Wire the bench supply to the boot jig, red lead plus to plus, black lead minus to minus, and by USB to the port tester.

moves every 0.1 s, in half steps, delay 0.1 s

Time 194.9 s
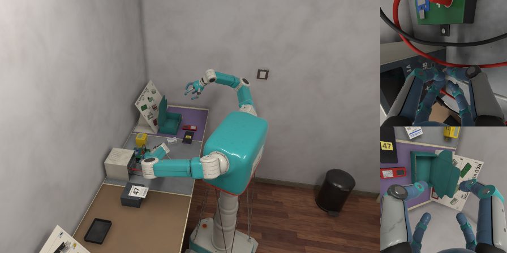C536 R503729668437574522452440564069t500458623i541500623m500541623r459500623e596721684 L424813575429569514562552559006t500515622i506500618m500496617r482500622e453749501

L493494503492510502500
L494496501494508501500
L492496502496504502500
L492496502496502502500
L494496501498502501500
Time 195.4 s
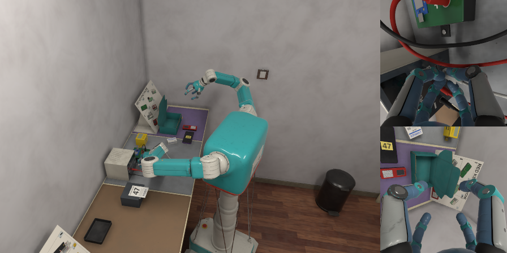C536 R503729668437574522452440564069t500458623i541500623m500541623r459500623e596721684 L422813576429569514565556551006t500515622i506500618m500496617r482500622e453747501

L494496501
L494496501
L494498501
L494498501
L496496500
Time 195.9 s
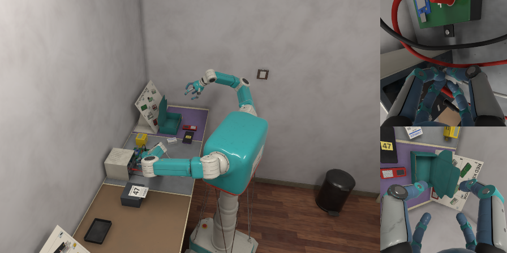C536 R503729668437574522452440564069t500458623i541500623m500541623r459500623e596721684 L420813576429569514565557550006t500515622i506500618m500496617r482500622e453747502

L496496500
L494496501
L494496501
L494496501
L491496500
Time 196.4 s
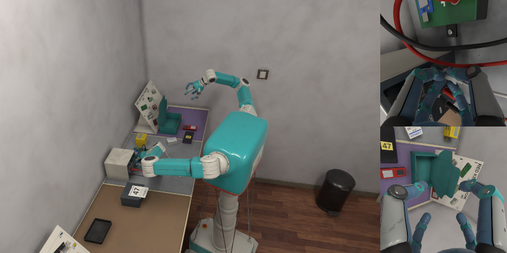C536 R503729668437574522452440564069t500458623i541500623m500541623r459500623e596721684 L418813577429569514565557550006t500515622i506500618m500496617r482500622e453747502

hold
L500498500500500500500
hold
L499498498
hold
